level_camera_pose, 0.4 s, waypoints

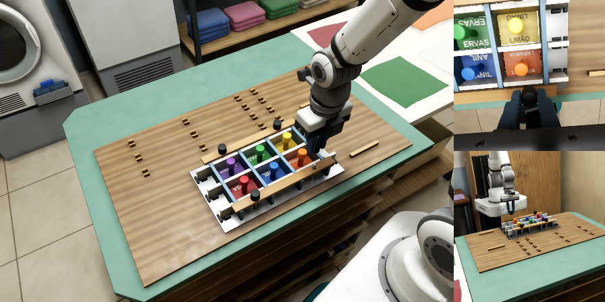R 179 594 505, 0 100 1, 88 -1 48, 20. Base. Camera 719, -4 77 64, 100 5 0
R545648376500600501588499548020 B500500500

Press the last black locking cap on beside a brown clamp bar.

R545649371500600501588499547010
